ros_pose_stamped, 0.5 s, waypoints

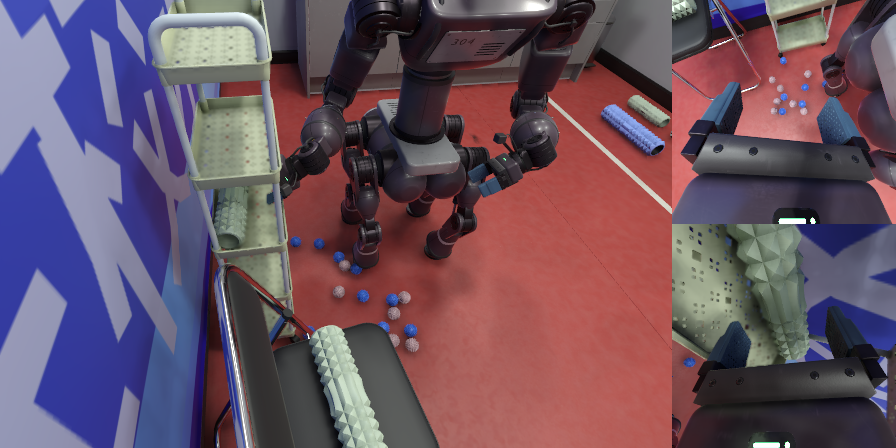R 304 -559 633, -4 -87 -49, -6 -48 87, 94. L 400 50 654, -1 -84 -55, -92 22 -32, 94. Camera 1141 -519 1349, -67 15 -73, 18 98 3
right_pose: {position: {x: 0.3038, y: -0.5589, z: 0.6334}, orientation: {x: 0.861, y: -0.038, z: -0.001, w: 0.507}}
right_gripper: {position: 0.0940}
left_pose: {position: {x: 0.4000, y: 0.0500, z: 0.6538}, orientation: {x: 0.486, y: -0.733, z: 0.393, w: 0.267}}
left_gripper: {position: 0.0940}

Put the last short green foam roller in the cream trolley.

right_pose: {position: {x: 0.4201, y: -0.4096, z: 0.6368}, orientation: {x: 0.881, y: 0.019, z: 0.038, w: 0.472}}
left_pose: {position: {x: 0.4003, y: 0.0500, z: 0.6538}, orientation: {x: 0.486, y: -0.733, z: 0.393, w: 0.267}}
